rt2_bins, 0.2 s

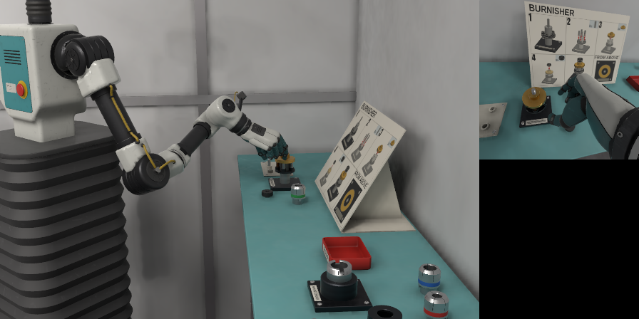R 479 -419 115, 50 7 -86, 27 -96 8, 30, tips 15 16 125, 15 79 125, 6 44 74, -10 40 66, -21 39 59. Base. Camera -884 -1444 578, 73 63 -27, 65 -76 -2

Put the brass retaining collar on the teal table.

0 133 129 131 131 118 118 199 128 133 128 128 123 128 127 128 128 128 128 129 128 128 129 128 128 128
